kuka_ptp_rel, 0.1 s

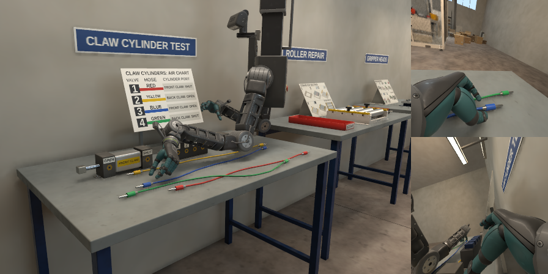R joints -1 15 -34 126 80 -49 -12, 300 118 170, -34 85 -41, 60 53 60, 96, tips 15 -12 123, 21 106 124, 4 106 125, -13 107 122. L joints 7 23 44 87 -34 -76 114, 343 820 38, 41 58 -71, 81 -58 0, 16, tips 15 -25 124, 15 -68 125, 6 -43 75, -10 -40 66. Torso joints 313. Base. Camera -112 1824 413, 25 -94 -21, -97 -26 1

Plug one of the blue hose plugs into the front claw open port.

R: PTP_REL {A1 0.07, A2 -0.13, A3 -0.10, A4 -0.10, A5 -0.08, A6 0.05, A7 0.00}
L: PTP_REL {A1 1.27, A2 1.51, A3 0.07, A4 -3.54, A5 0.09, A6 1.74, A7 0.46}
L: GRIP(15.7)
